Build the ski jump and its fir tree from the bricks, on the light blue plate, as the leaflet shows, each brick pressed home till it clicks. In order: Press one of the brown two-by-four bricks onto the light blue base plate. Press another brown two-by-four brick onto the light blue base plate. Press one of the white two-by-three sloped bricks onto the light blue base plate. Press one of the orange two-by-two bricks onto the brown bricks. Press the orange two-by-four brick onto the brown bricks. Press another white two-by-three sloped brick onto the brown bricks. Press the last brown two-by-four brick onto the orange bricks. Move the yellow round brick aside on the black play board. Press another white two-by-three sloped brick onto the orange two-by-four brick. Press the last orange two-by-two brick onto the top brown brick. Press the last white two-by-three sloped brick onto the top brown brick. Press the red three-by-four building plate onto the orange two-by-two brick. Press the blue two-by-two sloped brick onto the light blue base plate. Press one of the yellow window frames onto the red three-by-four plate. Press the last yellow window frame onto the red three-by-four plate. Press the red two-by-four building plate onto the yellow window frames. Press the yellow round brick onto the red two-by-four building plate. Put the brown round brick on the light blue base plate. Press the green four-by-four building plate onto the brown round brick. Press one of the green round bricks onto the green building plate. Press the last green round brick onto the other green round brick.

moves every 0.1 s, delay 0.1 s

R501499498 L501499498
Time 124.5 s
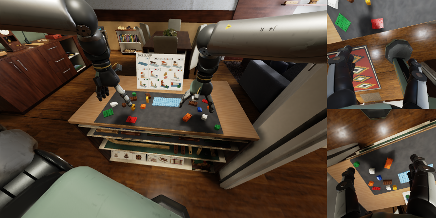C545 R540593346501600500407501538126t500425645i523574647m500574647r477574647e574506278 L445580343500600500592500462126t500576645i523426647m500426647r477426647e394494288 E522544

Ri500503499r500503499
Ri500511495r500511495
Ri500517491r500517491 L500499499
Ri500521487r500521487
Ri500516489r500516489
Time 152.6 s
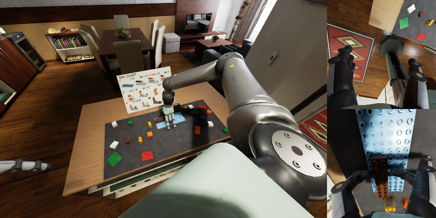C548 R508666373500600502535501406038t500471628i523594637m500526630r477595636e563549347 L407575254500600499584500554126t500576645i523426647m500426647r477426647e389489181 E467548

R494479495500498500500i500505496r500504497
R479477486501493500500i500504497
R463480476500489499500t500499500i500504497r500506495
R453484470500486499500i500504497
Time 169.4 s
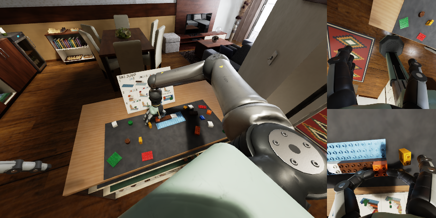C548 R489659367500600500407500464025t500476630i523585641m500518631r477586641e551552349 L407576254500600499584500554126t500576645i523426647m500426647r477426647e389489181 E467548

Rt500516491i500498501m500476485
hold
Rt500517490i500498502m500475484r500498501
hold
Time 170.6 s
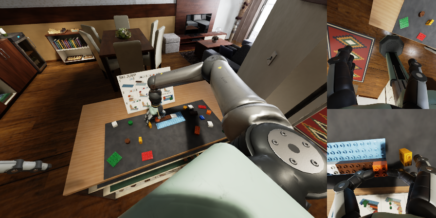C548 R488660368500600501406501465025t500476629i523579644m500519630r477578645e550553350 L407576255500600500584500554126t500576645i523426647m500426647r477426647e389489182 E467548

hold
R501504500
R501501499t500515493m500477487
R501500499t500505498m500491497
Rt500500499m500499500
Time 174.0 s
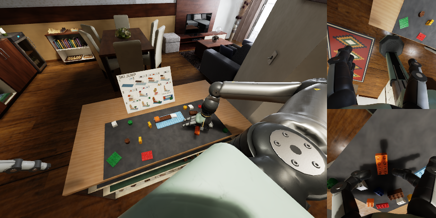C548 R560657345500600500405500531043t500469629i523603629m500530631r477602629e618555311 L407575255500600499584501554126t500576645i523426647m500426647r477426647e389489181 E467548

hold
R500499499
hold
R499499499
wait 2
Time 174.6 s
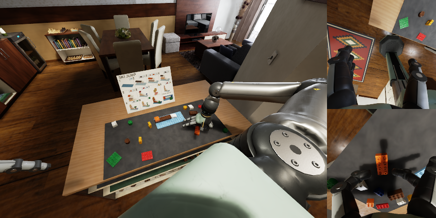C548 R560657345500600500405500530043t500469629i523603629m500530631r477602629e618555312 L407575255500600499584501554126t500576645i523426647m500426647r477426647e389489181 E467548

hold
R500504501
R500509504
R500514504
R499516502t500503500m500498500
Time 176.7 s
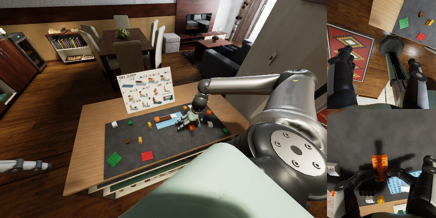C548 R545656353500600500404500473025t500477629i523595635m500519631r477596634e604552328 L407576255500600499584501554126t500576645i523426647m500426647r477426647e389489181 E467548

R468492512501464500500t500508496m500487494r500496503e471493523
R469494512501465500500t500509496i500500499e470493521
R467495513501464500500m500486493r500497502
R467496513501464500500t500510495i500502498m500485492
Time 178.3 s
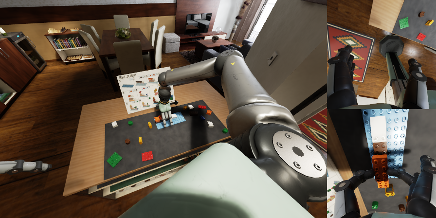C548 R502658371500600500534500406025t500477630i523586641m500519631r477588640e562548348 L407576254500600499584500554126t500576645i523426647m500426647r477426647e389489181 E467548

R500499499
Ri500497502m500475484r500496502
R499501497t500517490r500496502
R497502495500499499500i500498501m500474483r500496502
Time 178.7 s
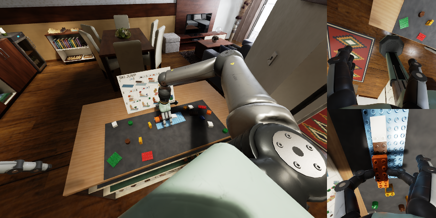C548 R502658371500600500535500406025t500477630i523583643m500519631r477585642e561548348 L407576254500600499584500554126t500576645i523426647m500426647r477426647e389489181 E467548

R497503496
R498503498t500518489i500497501m500473482r500497502
Rt500519488m500472481r500497501
R500501499
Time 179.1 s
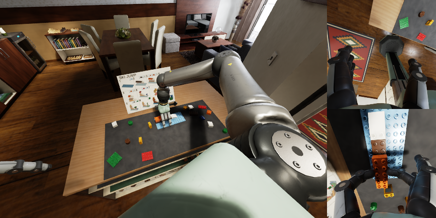C548 R500659370501600500535500406025t500477630i523580644m500519631r477580644e560548348 L407576254500600499584500554126t500576645i523426647m500426647r477426647e389489181 E467548

Ri500498501r500498501
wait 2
R500505499
R500509499
R500512499
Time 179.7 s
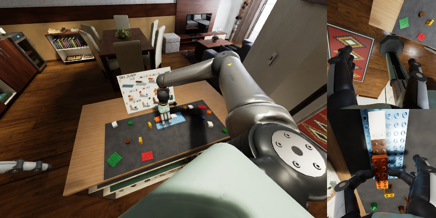C548 R500660371501600500535500406025t500477629i523578645m500519630r477579645e559549348 L407576255500600500584500554126t500576645i523426647m500426647r477426647e389489182 E467548

R501515499
R501513499
R501512499
R501512499499500499500
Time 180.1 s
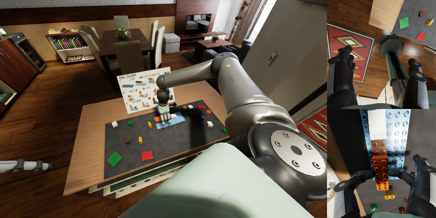C548 R500661372501600501535501406026t500477628i523578645m500520629r477579645e559550349 L407576255500600500584500554126t500576645i523426647m500426647r477426647e389489183 E467548

Rt500518491r500499500
R501511498
R501510498
R501506498
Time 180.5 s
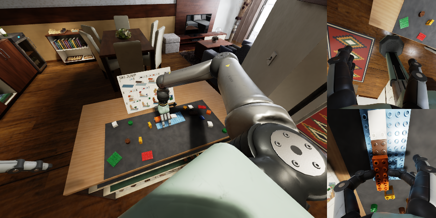C548 R500661371501600500535500406026t500477628i523578645m500520629r477577645e558550349 L407576255500600500584500554126t500576645i523426647m500426647r477426647e389489183 E467548

R501501498t500514494m500477489
Rt500505498m500491497
R500501499t500500499m500499500
Rt500499500m500501500
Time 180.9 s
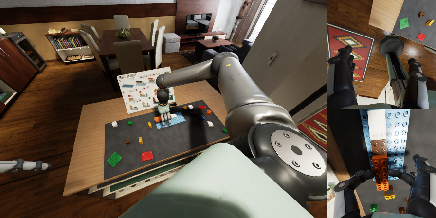C548 R500661371501600500535499406026t500477628i523578645m500520629r477577645e559549348 L407576255500600499584500554126t500576645i523426647m500426647r477426647e389489181 E467548

hold
Rt500498500m500502500
Rt500496500m500504500
Rt500494500m500505500
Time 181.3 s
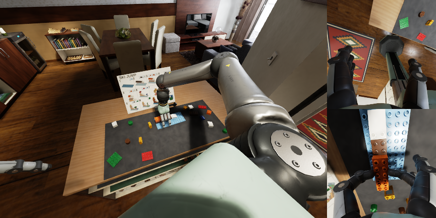C548 R500661370501600500535499406031t500474628i523578645m500523629r477577645e559550348 L407576254500600499584500554126t500576645i523426647m500426647r477426647e389489181 E467548

Rt500496500i500503499r500503499
Ri500512494m500503501r500513493
R501499499t500499501i500514492r500514492
Rt500500501i500514492r500514492
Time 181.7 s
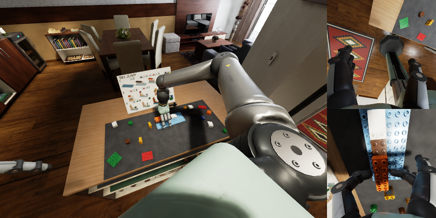C548 R500661370501600500535499406037t500471628i523587640m500526630r477587640e559550348 L407576254500600499584500554126t500576645i523426647m500426647r477426647e389489181 E467548

R501497499t500499501i500513491m500501501r500512492
R502488499500501500500t500497501i500510492m500504501r500510492
R506477498500504500500e507488498
R521473497500514500500i500504496e523486495
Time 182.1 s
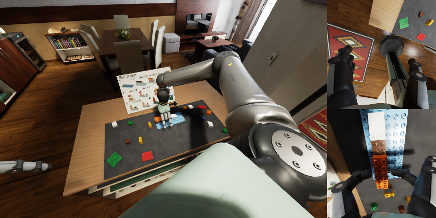C548 R501656370501600500533499406042t500469629i523598633m500529631r477598634e561546347 L407576254500600499584500554126t500576645i523426647m500426647r477426647e390489181 E467548

R538476495500525500500t500499500m500501500
R550482495500534500500i500504496
R555490495499537500500
R556495495499538500500
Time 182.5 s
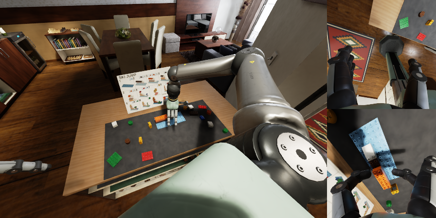C548 R524648368501600499479500402044t500468629i523598633m500530631r477597634e581545342 L407576254500600499584500554126t500576645i523426647m500426647r477426647e389489181 E467548

R556498494500538500500r500504497
R554500494500537500500
R555502494500538500500i500504496
R555504495500538500500r500504496
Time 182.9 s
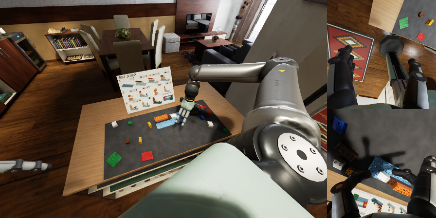C548 R548648366500600500429500430044t500468629i523598633m500530631r477600632e602549329 L407576255500600499584500554126t500576645i523426647m500426647r477426647e389489181 E467548

R556505495499538500500i500506494
R554507495499537500500r500504497
R554509495500537500500r500502498
R552511494500536500500i500504496r500503497
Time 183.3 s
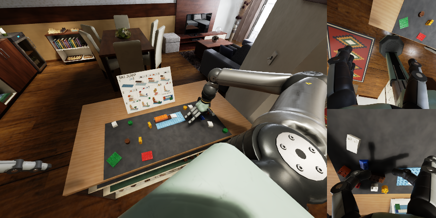C548 R570651364500600499404500473044t500468629i523599632m500530631r477601631e616554314 L407576255500600499584500554126t500576645i523426647m500426647r477426647e389489181 E467548

R546512495500532500500e517509474
R536514496500525500500e511509480
R524514497500517500500e506505489
R511508498501508500500i500504496
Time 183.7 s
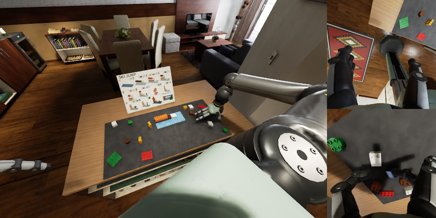C548 R585657363499600500401499511044t500468629i523598633m500530631r477602629e621557306 L407575255500600499584501554126t500576645i523426647m500426647r477426647e389489181 E467548

R504503498
R500499499500500499500
Ri500504496
hold
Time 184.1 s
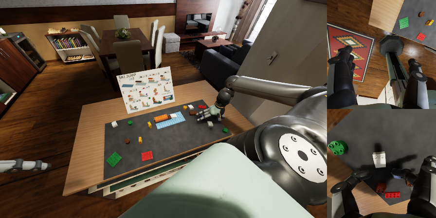C548 R587658363500600500401500514044t500468629i523598633m500530631r477603629e622557306 L407576255500600499584501554126t500576645i523426647m500426647r477426647e389489181 E467548

R500499498
R500501497
R500502495500499500500i500504496
R500505494
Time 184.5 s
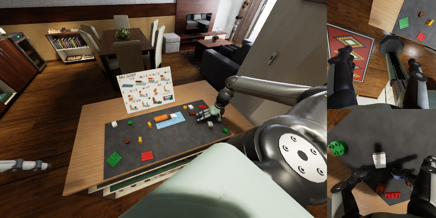C548 R587659362500600500401500513044t500468629i523598633m500530631r477603629e622557305 L407576255500600499584501554126t500576645i523426647m500426647r477426647e389489181 E467548

R500508495501499500500
R500512496
R500514497500499501500t500503500i500505496m500498500
R500511499t500507500m500494500
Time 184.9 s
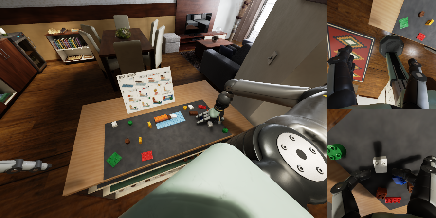C548 R587664361500600500401500512043t500469629i523598633m500530631r477603629e622557306 L407576255500600499584501554126t500576645i523426647m500426647r477426647e389489182 E467548

R500507499t500510500m500491500
R500503499t500511500m500489500
Rt500510500m500489500
Rm500495500
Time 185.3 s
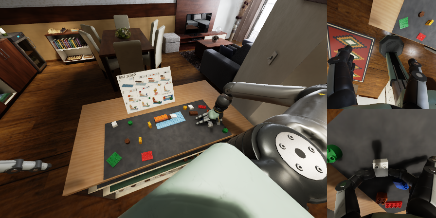C548 R587666361500600500401500511025t500478630i523602630m500521632r477603629e621557307 L407576255500600499584501554126t500576645i523426647m500426647r477426647e389489181 E467548

Rt500499498m500493496r500499501
Rt500505494i500498502m500482489r500495504
Rt500512490i500495504m500474481r500494505
Rt500515490i500492506m500474482r500494505
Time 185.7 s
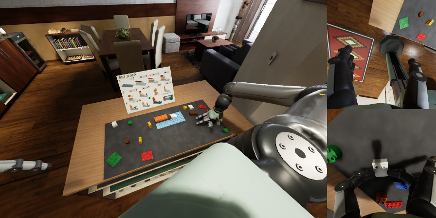C548 R587667361500600500401500511025t500476629i523598633m500519630r477598633e621557307 L407576255500600499584501554126t500576645i523426647m500426647r477426647e389489181 E467548

R500497498t500519490i500493505m500472483r500494505
R500488498t500519489i500493505r500494505
R498477500501501500500i500493504m500473483r500493505
R486471502500506500500i500493504r500493504
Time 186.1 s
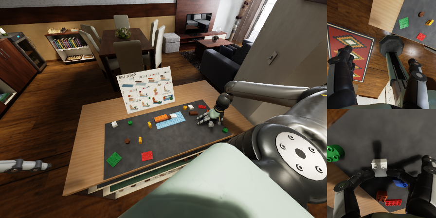C548 R586660361499600501401499513025t500476630i523589639m500518631r477591639e622557304 L407576255500600499584501554126t500576645i523426647m500426647r477426647e389489181 E467548

R472471504499512500500i500493504r500494504
R455477508499518500500i500493504r500494504
R445487511499523499500i500493504r500494503
R441492512499525500500i500494503r500497501
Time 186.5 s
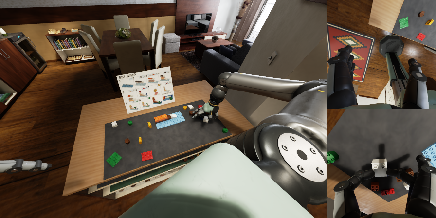C548 R569653365500600500407500537025t500476630i523582643m500518631r477584643e615554315 L407576255500600499584501554126t500576645i523426647m500426647r477426647e389489182 E467548

R442494511499526500500
R440496511499527501500r500497501
R441498511499526501500r500495502
R440499511499526500500
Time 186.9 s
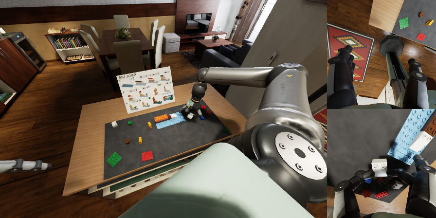C548 R543652370500600500429500570025t500476630i523579645m500518631r477580644e599550332 L407576255500600499584501554126t500576645i523426647m500426647r477426647e389489181 E467548

R441501511500526500500
R445504510500524500500
R452507509500521501500e456502519
R466511507500515501500
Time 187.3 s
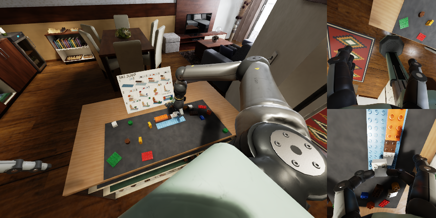C548 R519654375500600499458501591025t500476630i523578645m500518631r477578645e578551343 L407576255500600499584501554126t500576645i523426647m500426647r477426647e390489181 E467548

R481513504500508500500
R492509500500504500500t500518489i500499500m500475485r500499501
R498502499501501501500t500515491i500497501m500480489r500497501
Rt500511493i500496502m500486493r500496502
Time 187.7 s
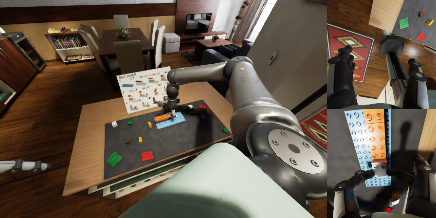C548 R514658376500600500465500594025t500476630i523577645m500518631r477576646e572553345 L407576254500600499584501554126t500576645i523426647m500426647r477426647e389489181 E467548

Rt500510494i500498501m500487494r500498501
Ri500501500
R500502499500500499500r500502499
R499504498
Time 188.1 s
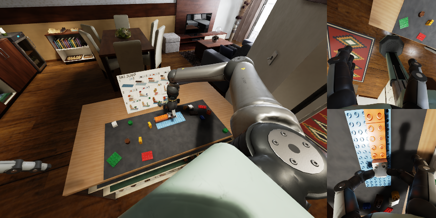C548 R514659376501600500465501594025t500476629i523577646m500519632r477576646e572553345 L407576255500600499584500554126t500576645i523426647m500426647r477426647e389489181 E467548

R499504498500500499500
R499503499
hold
R499502499t500511495i500501499m500483491
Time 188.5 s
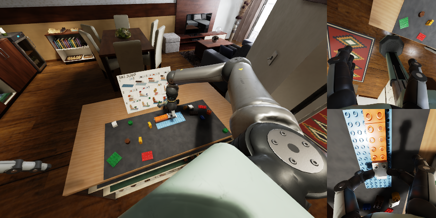C548 R513659376501600500465501594025t500476629i523577646m500519632r477577645e571553346 L407576255500600500584500554126t500576645i523426647m500426647r477426647e389489181 E467548

Rt500513493m500480488r500501500
Rt500515492m500478487
Rt500516491m500476485
Rt500518490m500473483
